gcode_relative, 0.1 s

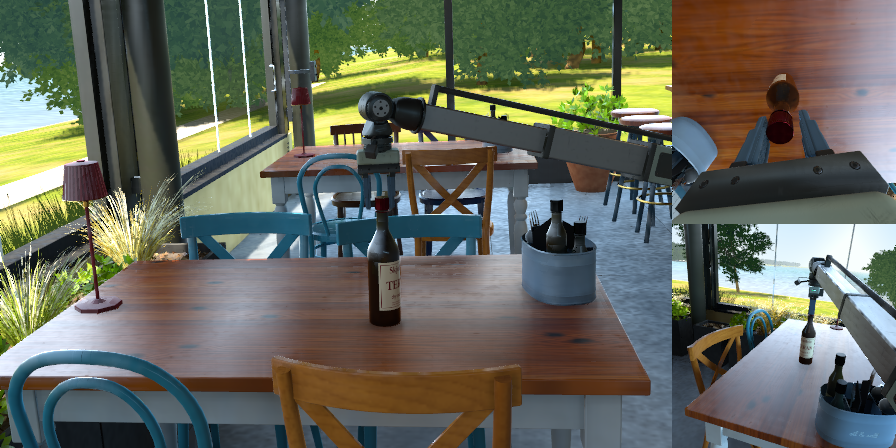R 476 -925 1059, 0 -1 -100, 14 -99 0, 42. Camera 2374 -713 1442, -96 -16 -22, -15 99 -6

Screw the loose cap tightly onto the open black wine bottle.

G91 G1 X0.0 Y0.0 Z0.0 A0.0 B0.0 C0.0 S44.3
